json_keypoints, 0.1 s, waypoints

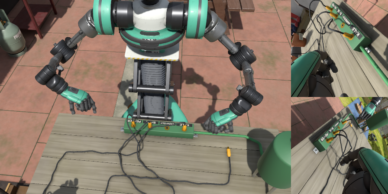R 479 -257 178, 28 7 -96, -11 99 4, 54, tips 15 0 124, 15 94 125, 6 44 74, -10 40 66, -21 39 60. L 500 323 119, 32 8 -94, -2 100 7, 30, tips 16 -15 110, 16 -75 108, 7 -44 75, -10 -40 66, -22 -39 59. Base. Camera 1066 112 1035, -62 -10 -78, -11 99 -4
{"right": {"points": [445.4, -265.7, 292.9, 483.3, -293.8, 176.5, 475.4, -220.2, 179.8], "thumb": [15.2, -0.3, 124.5], "index": [14.7, 93.7, 125.3], "middle": [6.3, 44.0, 74.5], "ring": [-10.0, 40.2, 66.0], "little": [-21.2, 38.8, 59.6]}, "left": {"points": [461.5, 313.4, 232.1, 499.7, 347.3, 120.7, 500.8, 297.8, 117.1], "thumb": [16.3, -14.6, 109.7], "index": [16.3, -75.0, 108.0], "middle": [6.5, -43.6, 74.6], "ring": [-9.9, -40.1, 66.2], "little": [-21.6, -39.5, 59.2]}, "base": [0.0, 0.0, 0.000]}

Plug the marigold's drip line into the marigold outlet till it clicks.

{"right": {"points": [444.4, -266.2, 292.7, 483.5, -295.2, 176.9, 475.7, -220.8, 179.8], "thumb": [15.3, -0.9, 124.6], "index": [14.7, 93.9, 125.3], "middle": [6.3, 44.1, 75.2], "ring": [-10.1, 40.2, 66.3], "little": [-20.9, 39.2, 59.2]}, "left": {"points": [477.8, 354.1, 202.3, 515.1, 384.6, 90.5, 516.2, 344.4, 87.2], "thumb": [16.7, -22.6, 106.6], "index": [16.8, -73.0, 107.2], "middle": [6.5, -43.6, 74.7], "ring": [-10.0, -40.0, 65.4], "little": [-21.4, -39.4, 58.5]}, "base": [0.5, -0.4, 0.000]}
